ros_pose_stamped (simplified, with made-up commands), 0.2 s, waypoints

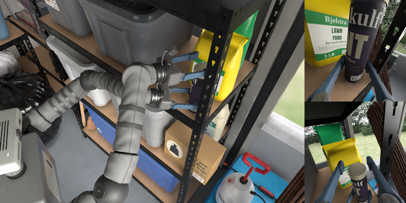R 736 -28 1587, 98 7 -18, 7 -100 0, 77. L 746 -29 1398, 93 -30 -20, -31 -95 0, 62. Camera 323 -551 2138, 26 60 -76, 92 -40 0
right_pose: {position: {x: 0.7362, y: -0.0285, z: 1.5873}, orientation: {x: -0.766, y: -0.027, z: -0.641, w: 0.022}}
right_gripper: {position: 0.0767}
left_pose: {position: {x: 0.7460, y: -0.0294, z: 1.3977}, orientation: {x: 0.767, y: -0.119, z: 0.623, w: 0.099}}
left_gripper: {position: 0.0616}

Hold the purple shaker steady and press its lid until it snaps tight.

right_pose: {position: {x: 0.7366, y: -0.0292, z: 1.5898}, orientation: {x: -0.766, y: -0.026, z: -0.641, w: 0.022}}
left_pose: {position: {x: 0.7461, y: -0.0293, z: 1.3977}, orientation: {x: 0.766, y: -0.119, z: 0.624, w: 0.098}}
left_gripper: {position: 0.0538}
